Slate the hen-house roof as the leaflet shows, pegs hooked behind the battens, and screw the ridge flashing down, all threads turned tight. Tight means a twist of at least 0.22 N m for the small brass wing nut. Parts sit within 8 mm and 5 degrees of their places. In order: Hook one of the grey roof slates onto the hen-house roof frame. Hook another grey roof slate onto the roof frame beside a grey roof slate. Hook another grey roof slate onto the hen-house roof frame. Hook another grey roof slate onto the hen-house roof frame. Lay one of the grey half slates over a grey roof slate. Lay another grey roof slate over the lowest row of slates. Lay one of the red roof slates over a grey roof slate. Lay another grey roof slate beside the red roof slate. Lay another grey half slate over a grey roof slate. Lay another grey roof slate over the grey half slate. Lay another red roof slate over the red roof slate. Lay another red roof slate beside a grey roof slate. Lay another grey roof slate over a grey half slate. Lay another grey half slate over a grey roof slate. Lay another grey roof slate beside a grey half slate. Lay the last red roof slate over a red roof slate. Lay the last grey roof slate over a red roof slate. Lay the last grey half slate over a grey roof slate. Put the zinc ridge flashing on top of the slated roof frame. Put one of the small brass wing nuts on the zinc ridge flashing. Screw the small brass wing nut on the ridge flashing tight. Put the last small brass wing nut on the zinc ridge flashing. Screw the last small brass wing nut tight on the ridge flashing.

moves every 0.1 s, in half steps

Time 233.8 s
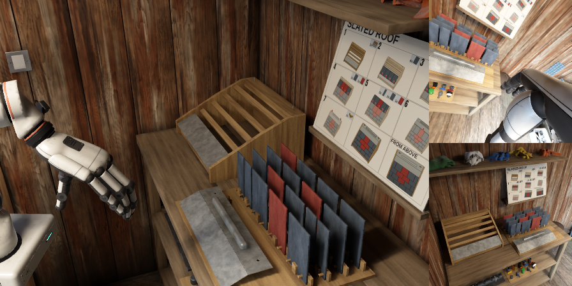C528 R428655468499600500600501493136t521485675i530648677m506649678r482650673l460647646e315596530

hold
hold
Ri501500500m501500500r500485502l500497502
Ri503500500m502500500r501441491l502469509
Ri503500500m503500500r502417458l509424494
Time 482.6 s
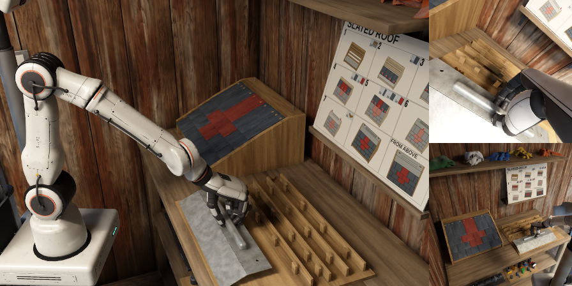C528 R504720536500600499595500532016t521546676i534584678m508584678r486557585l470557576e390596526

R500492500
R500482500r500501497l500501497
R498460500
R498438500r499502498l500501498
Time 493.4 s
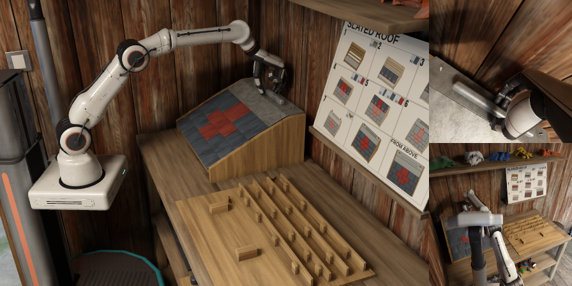C528 R551679699501600498595500532034t522538676i534593678m509594678r486558586l469557576e426620645

Rr500499503l501499506
R493482497t500501500r500500503l500500505
R489454496l500500504
R481438493r500500503
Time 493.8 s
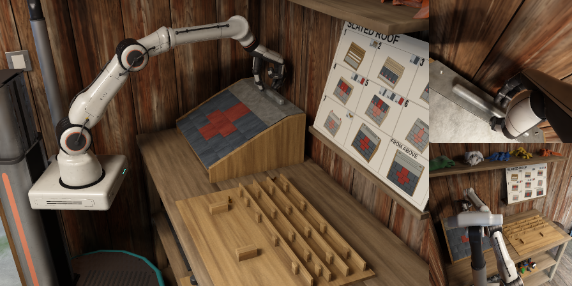C528 R550672698501600498595500532034t522539677i534594678m509594678r486558590l469556582e425619644

R472444488r500500503l501500502
R476462490l501500502
R487480494r500499502
Rr500499502
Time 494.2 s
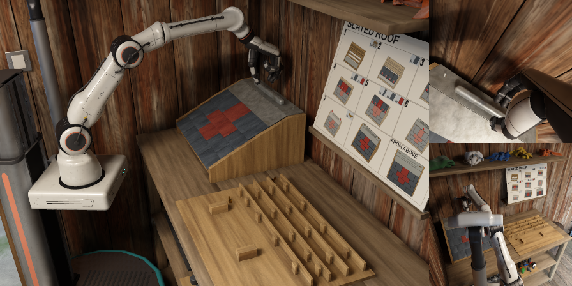C528 R547666697501600498595500532034t522539677i534594678m509594678r486558592l470556584e421616643

hold
hold
Rt499499500i499503500m500499499
Rt499488503i498516503m499488492
Rt499468503i496532503m498470466
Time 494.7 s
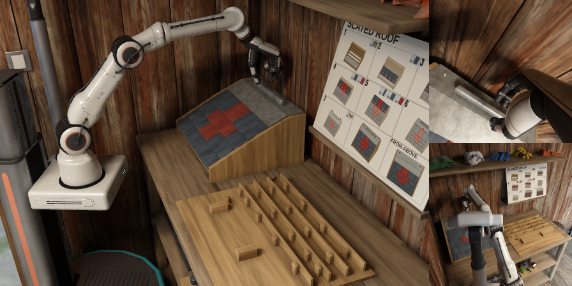C528 R547666697501600498595500532038t521535677i533600679m509591675r486557594l470556584e422616643

Rt500459501i493540500m499470444
Rt501460496i493537495m501483444
Ri492522494m501498465
Rm501501486
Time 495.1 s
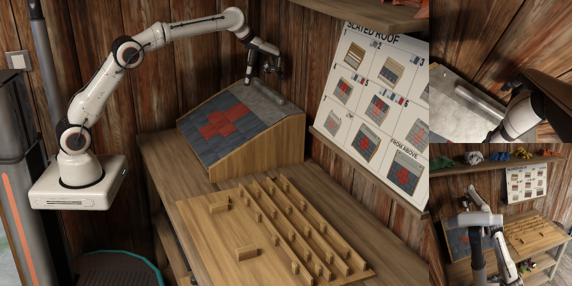C528 R547666697501600498595500532094t521488676i525646677m508561610r486557594l470556584e422616643

Rt500496499m500501495
Ri499504499
Rm500500499
R486496486t500505501i499495500
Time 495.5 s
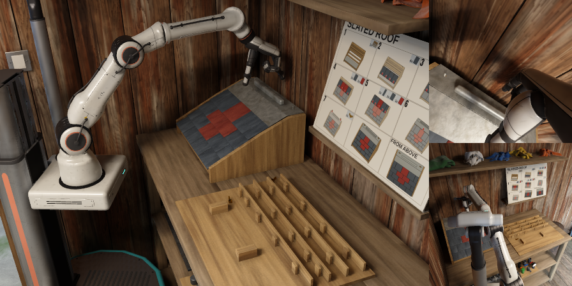C528 R547666697501600498595500532099t522484675i522647677m508562606r486557594l470556584e422616643

R466492463t500511501i500489501
R446486440t500515501i500486501
R431486426t500513500i500487500
R426486421t500512500i500487500
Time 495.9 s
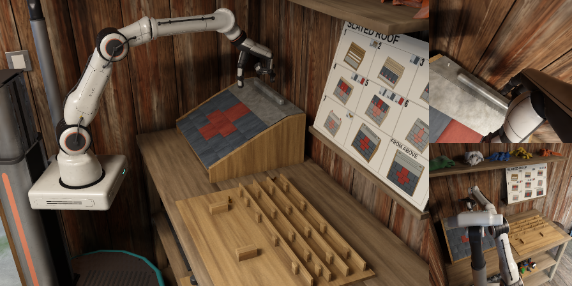C528 R536664686501600498595499532075t522500677i522631678m509562606r486557594l470556584e408606636

R424486421t500513500i500488500
R424488419t500513500i500487500
R426488419t500512500i500487500
R433488426t500510500i500488500
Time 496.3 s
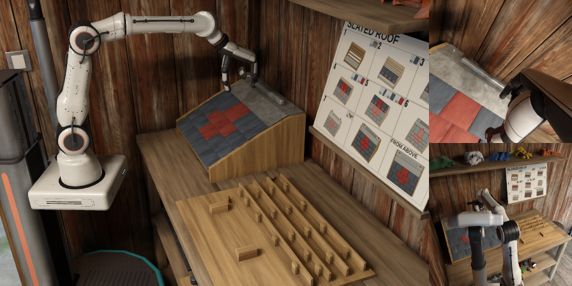C528 R520662668502600499595499532051t522515677i522614678m509562606r486557594l470556584e389598627

R446488440t500510500i500488500
R463492461t500510500i500488500
R483496484t500510500i500488500
Rt500510500i500488500
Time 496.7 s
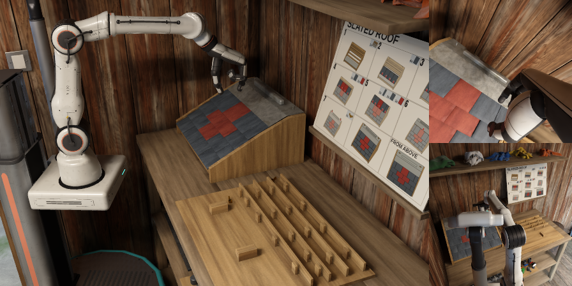C528 R511661660502600499595499532031t522528677i522599678m509562605r486557594l470556584e380596624

Rt500510500i500488500
Rt499511500i500490500
Rt500511500i500494500
Rt500511500i500497500
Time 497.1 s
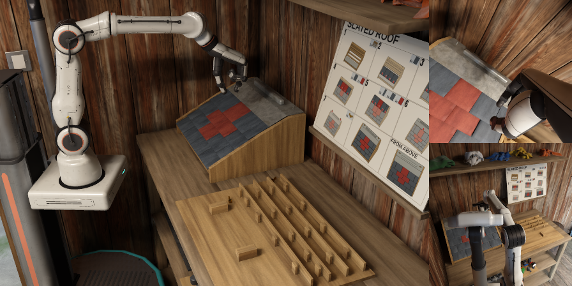C528 R512661660501600498595500532012t521541677i522586678m509562605r486557594l470556584e380596624

R498496498t501509498i502489497m500500498r500500499l500500499
R498488498t500501500i500499500m500500501r499500500l500499500e502488500
R500472498t500503499i500497499m500500501l501500500e502474500
R500458498t500512497i501491497m500500497r500500497l501500498e502462500
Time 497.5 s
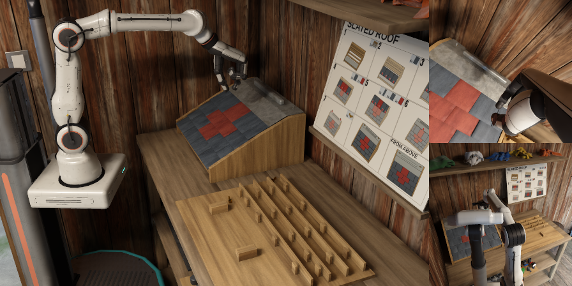C528 R512658660501600498595500532003t522547676i523582678m509562606r486557593l470555584e380593624

R498448498t499500501i499503501m500500499r500500501l501500500e500458500
R498446498m500500501r500500501l500500501e500458500
R498452498e500460500
R498460498t500498500m500500501e500460500
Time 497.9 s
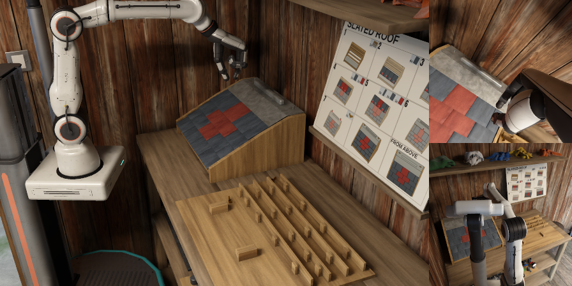C528 R512647660501600498595500532003t521548677i522584678m509562606r486557594l470555585e380584624

R498460498e500460500
R498462498i500501500e500460500
R498458498e500460500
R498458498e500460500
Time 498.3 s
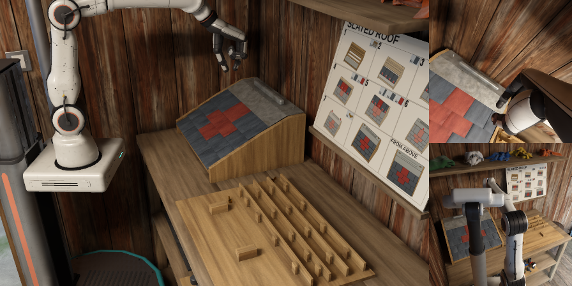C528 R512638660501600498595500532003t521548676i522584678m509562606r486557594l470555585e380575624

R498462498e500460500
R498472498e500460500
Re500476500
hold
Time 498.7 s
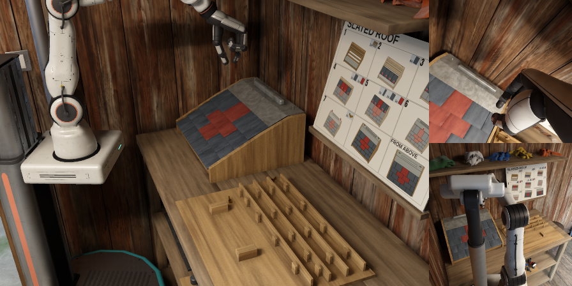C528 R512633660501600498595500532003t521548676i522584678m509562606r486557594l470555585e380568624

hold
hold
R497496496
hold
B503492500
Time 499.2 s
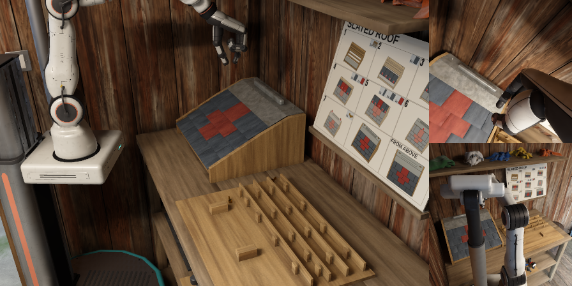C528 R512633660501600498595500532003t521548676i522584678m509562606r486557594l470555585e380568624

B509478500
B514465500
B517458500
B516461500
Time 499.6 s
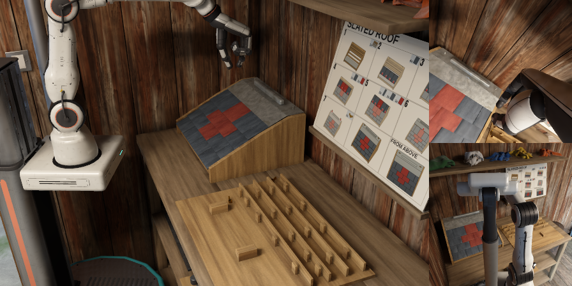C528 R516633645501600498595500532003t521548676i522584678m509562606r486557594l470555585e384568610

B512471500
B505486500
hold
R495496507
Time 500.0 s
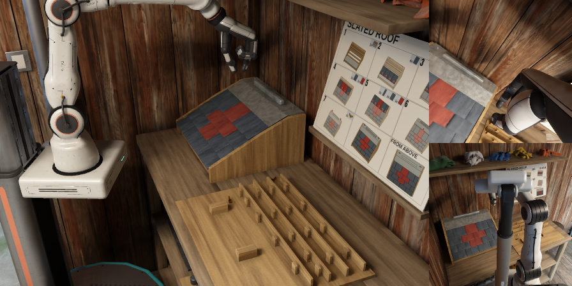C528 R518633637500600499595500533003t521548676i522584678m509562606r486557594l470555585e387568602

hold
hold
hold
hold
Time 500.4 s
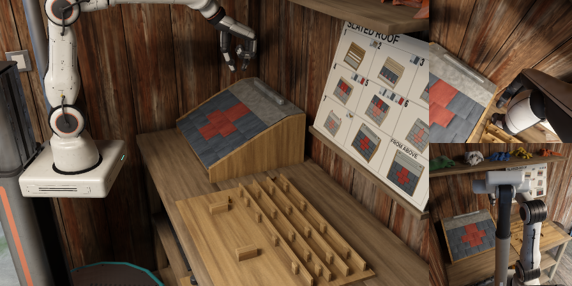C528 R518633638501600498595500532003t521548676i522584678m509562606r486557594l470555585e387568602

hold
R496520476502498502500
R494542452503496504500
R494560436505496503500
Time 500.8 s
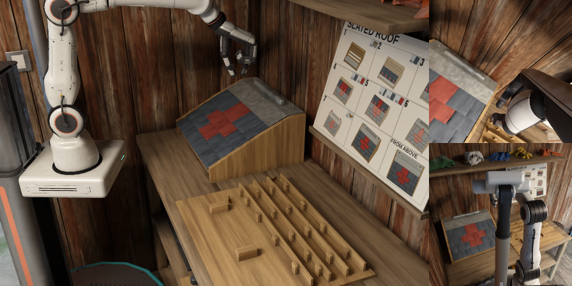C528 R518638633499600499594501534003t521548676i522584678m509562606r486557594l470555585e387568601

R491568429505496503500
R488574427505496503500
R488576427504496501500
R489578429
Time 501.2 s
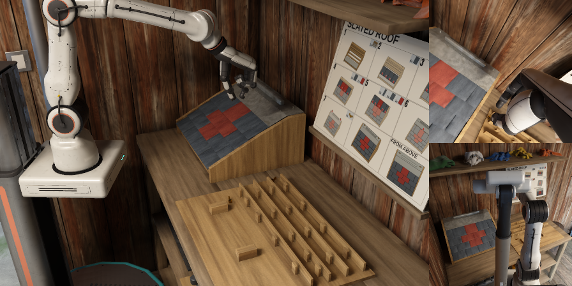C528 R516654618497600503593502537003t521548676i522584678m509562606r486557594l470555585e388568599

R487578431502500500500
R485578433502500500500
R485580433502502500500
R486582435500504498500
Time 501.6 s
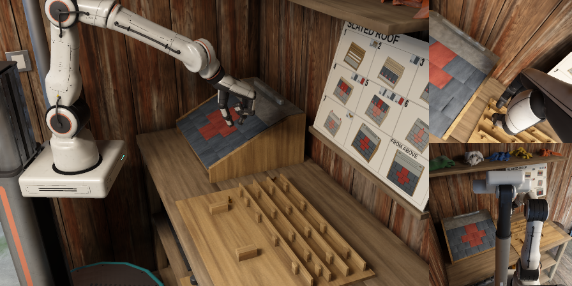C528 R513672603497600505593501537003t521548676i522584678m509562606r486557594l470556585e391569597

R488580437499504496500
R488578435497504496500
R488578435497506496500
R488578435495506497500
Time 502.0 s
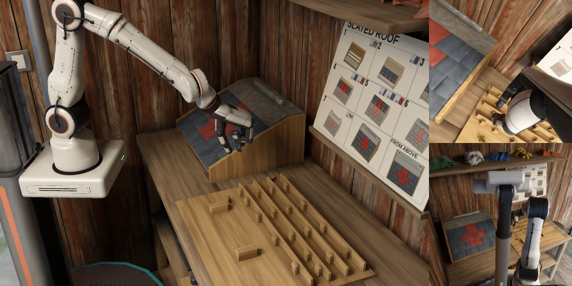C528 R510690589499600505594499534004t521548676i522584678m509562606r486557594l470556585e398570593

R488576437496506499500
R491568455496506499500
R496560474496504499500
R495568485496504499500
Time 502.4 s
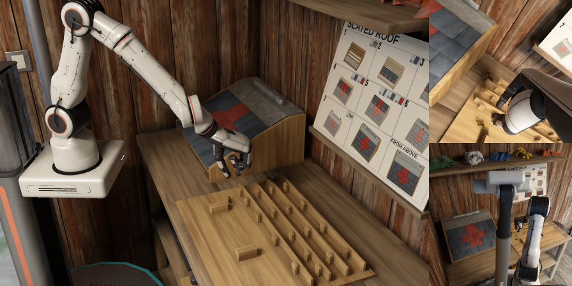C528 R509705579500600503595499530004t521548676i522584678m509562606r486557594l470556585e406573588

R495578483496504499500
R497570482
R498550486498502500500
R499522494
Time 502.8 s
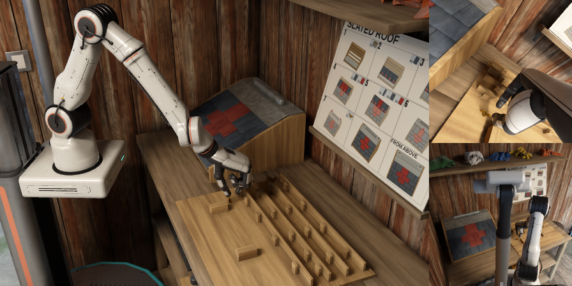C528 R508721575499600501596500528004t521548676i522584678m509562606r486557594l470556585e415578584

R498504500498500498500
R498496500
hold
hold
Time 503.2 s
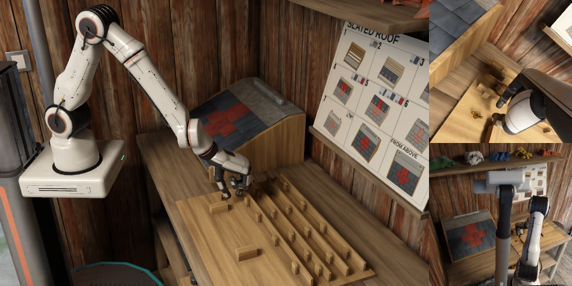C528 R508721575500600500596500528004t521548676i522584678m509562606r486557594l470556585e415578584

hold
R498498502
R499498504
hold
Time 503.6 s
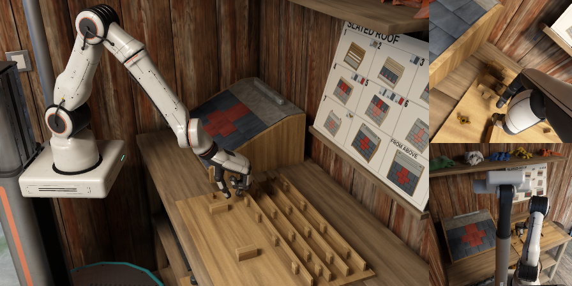C528 R508721575500600500596500528004t521548676i522584678m509562606r486557594l470556585e415578584

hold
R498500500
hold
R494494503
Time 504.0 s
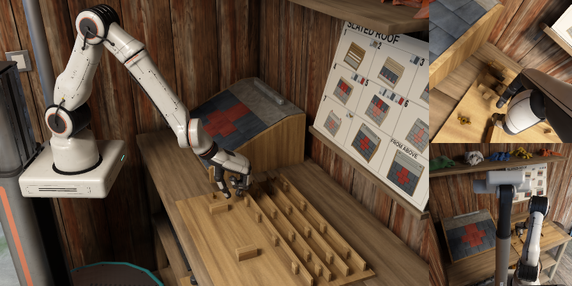C528 R508721576500600500596500528004t521548676i522584678m509562606r486557594l470556585e416578584

R485484506
R468484513500496500500
R447498523500492500500
R439510526500492500500
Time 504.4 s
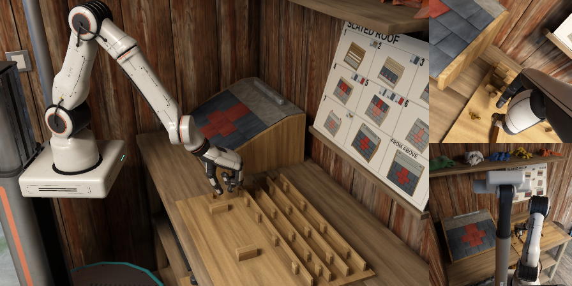C528 R500720579500600500595500532004t521548676i522584678m509562606r486557594l470556585e410575586

R449510522500494500500
R468506515
R487504506
hold
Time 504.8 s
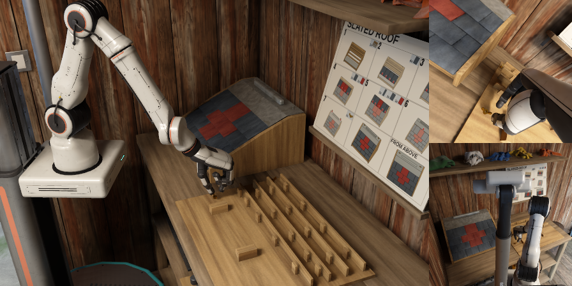C528 R494721582500600500594500533004t521548676i522584678m509562606r486557594l470556585e407574587

hold
R498498500
R498500502
R497504505500498500500
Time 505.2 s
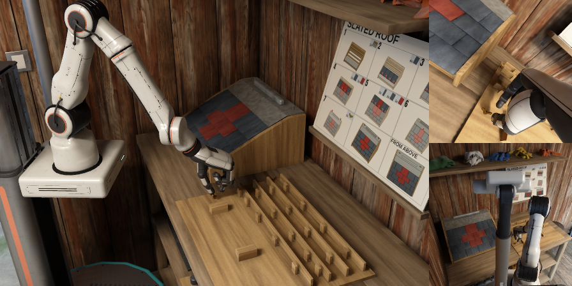C528 R494722582500600500594500534004t521548676i522584678m509562606r486557594l470556585e407574587

R497508505
R497510505
R497510505
R497508505
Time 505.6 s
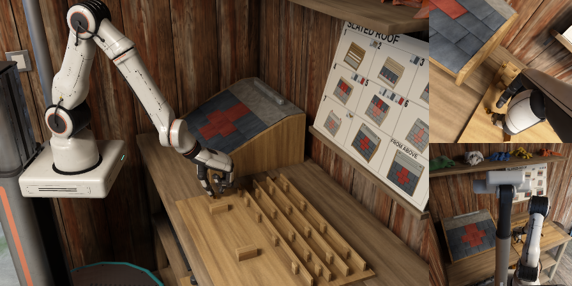C528 R494724584500600500594500534004t521548676i522584678m509562606r486557594l470556585e409575587

R498508502
R498508502
R498510502
R498510500
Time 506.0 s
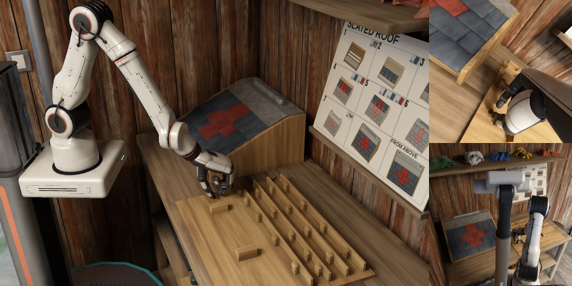C528 R494726584500600500594500534004t521548676i522584678m509562606r486557594l470556585e411576587

R498510500
R498508500
R498508500
R498508500
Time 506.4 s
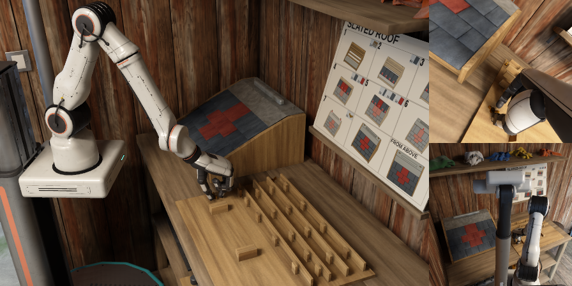C528 R494729584500600500594500534004t521548676i522584678m509562606r486557594l470556585e413577586

R498508500
R498498500
Ri500502500
hold
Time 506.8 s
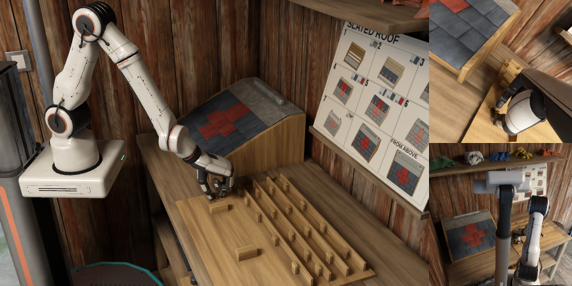C528 R494729584500600500594500534004t521548676i523585678m509562606r486557594l470556585e413577586

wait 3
Rt501502500i500498500
Rt500504500i500496500
Ri500496500
Rt500504500i500495500
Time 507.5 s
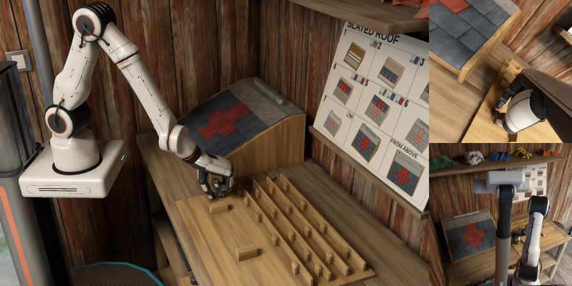C528 R494729584500600500594500534000t521551676i523582678m509562606r486557594l470556585e413577586

Rt500503500i500496500
Rt500503500i500495500
Rt500503500i501495500
Rt500504500i501495500
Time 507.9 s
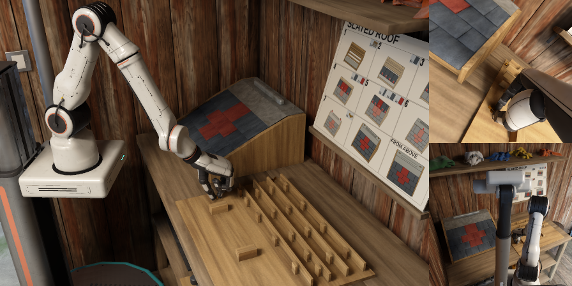C528 R494728584500600500594500534000t521554676i523577679m509562606r486557594l470556585e413577586

Rt500505499i501494498m500500499
Rt502517493i503482492m500500496r500500497l501500497
Rt504529487i506470485m500499495r500500496
Rt504532485i506468484m500500495r500500496l501501496
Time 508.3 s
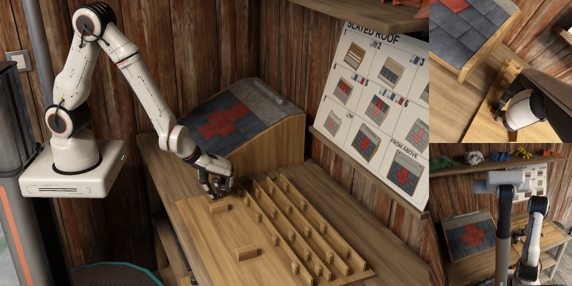C528 R494729584500600500594500534000t521556676i523575678m509562602r486557591l470556582e413577586

Rt504532486m500500495r500500496l501501496
Rm500500496r500500496
Rm500500496r500501496l501501497
Rm500500496r500501496l500501497
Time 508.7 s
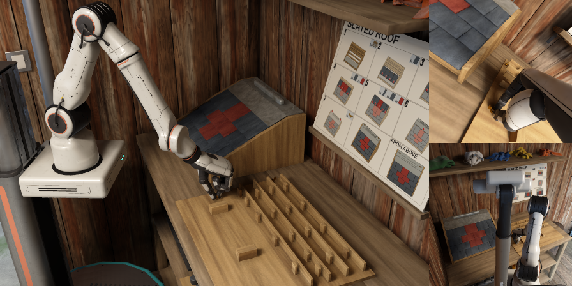C528 R494729584500600500594500534000t521557675i524575678m509562597r486557586l470557578e413577586

Rm500500496r500501496l500501497
R498496500m500500496r500501496l500501497
R498486500m500501496r500501497l500501497
R498472500
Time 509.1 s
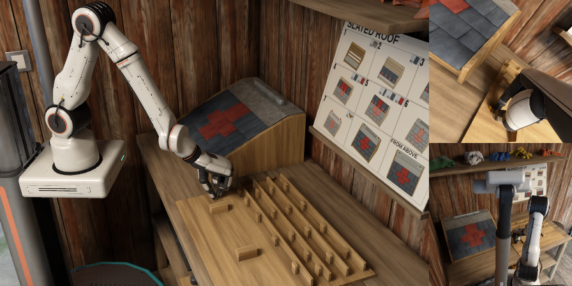C528 R494728584500600500594500534000t521557675i524575678m509562591r486559582l469558574e412576586

R498446500m500502498r499502498l500501498
R500428500502500500500
R509426503509504503500
R521434505513506506500
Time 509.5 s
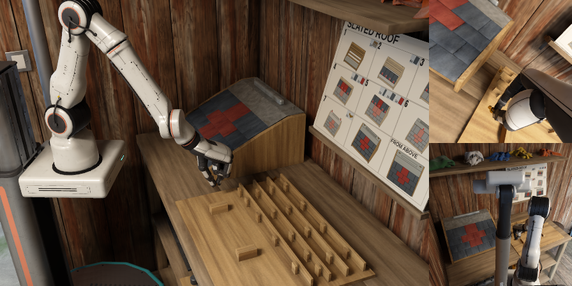C528 R495714585500600502594499533000t521557675i524575678m509564589r486560580l469559572e402572590

R540438508516508510500
R555442515516508510500
R564442522514508510500
R565444526510508511500
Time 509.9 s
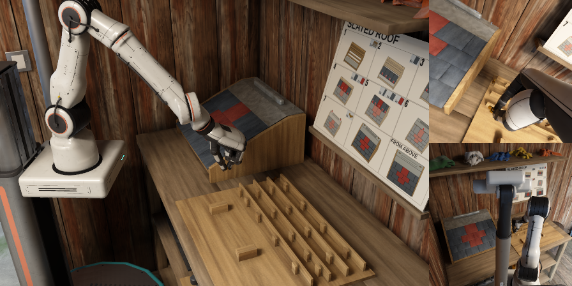C528 R504702588495599512596502528000t521557675i524575678m509564589r486560580l469559572e403572590

R565446528508510511500
R564448532506512511500
R562444535504514510500
R561446537502516510500
